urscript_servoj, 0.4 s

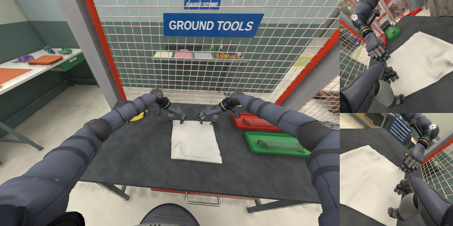R joints 78 36 -95 60 128 -61 -79, 611 -183 900, 0 5 -100, 3 100 5, 45, tips 15 17 125, 21 76 125, 4 76 125, -13 76 122, -27 79 109. L joints 63 17 -66 62 92 -65 -55, 601 7 899, 0 -4 -100, -4 100 -4, 44, tips 15 -17 124, 21 -76 125, 4 -76 125, -13 -77 121, -28 -79 109. Torso joints 734. Base. Head 5 45. Camera 131 7 1448, 70 6 -71, 9 -100 0
servoj([1.3570, 0.6291, -1.6568, 1.0437, 2.2340, -1.0705, -1.3855]) # right
rq_move(137) # right
set_thumb([0.015, 0.017, 0.125]) # right
set_index([0.021, 0.076, 0.125]) # right
set_middle([0.004, 0.076, 0.125]) # right
set_ring([-0.013, 0.076, 0.122]) # right
set_little([-0.027, 0.079, 0.109]) # right
servoj([1.1011, 0.2936, -1.1499, 1.0801, 1.5974, -1.1429, -0.9574]) # left
rq_move(139) # left
set_thumb([0.015, -0.017, 0.124]) # left
set_index([0.021, -0.076, 0.125]) # left
set_middle([0.004, -0.076, 0.125]) # left
set_ring([-0.013, -0.077, 0.121]) # left
set_little([-0.028, -0.079, 0.109]) # left
set_torso([0.734])
set_base([0.000, 0.000, 0.0000])
set_head([0.0865, 0.7858])

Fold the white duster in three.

servoj([1.3290, 0.4671, -1.6366, 0.7549, 2.2329, -1.2119, -1.5582]) # right
set_little([-0.027, 0.078, 0.109]) # right
servoj([1.1155, 0.2141, -1.1568, 0.9198, 1.5800, -1.1352, -1.0138]) # left
rq_move(138) # left
set_thumb([0.015, -0.017, 0.125]) # left
set_middle([0.004, -0.077, 0.125]) # left
set_ring([-0.013, -0.076, 0.121]) # left
set_little([-0.027, -0.079, 0.109]) # left
set_base([0.000, 0.000, -0.0001])
